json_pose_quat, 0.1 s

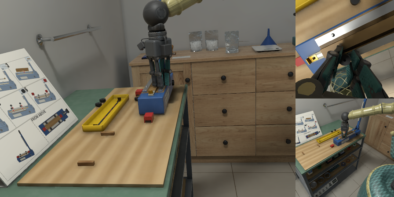R 751 -105 103, 0 0 -100, -46 -89 0, 21. Base. Camera 331 887 353, 42 -87 -28, -91 -41 -10
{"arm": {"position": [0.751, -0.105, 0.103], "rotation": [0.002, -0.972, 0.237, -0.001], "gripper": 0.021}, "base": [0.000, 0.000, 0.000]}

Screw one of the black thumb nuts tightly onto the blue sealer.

{"arm": {"rotation": [0.000, -0.886, 0.464, 0.000], "gripper": 0.011}}
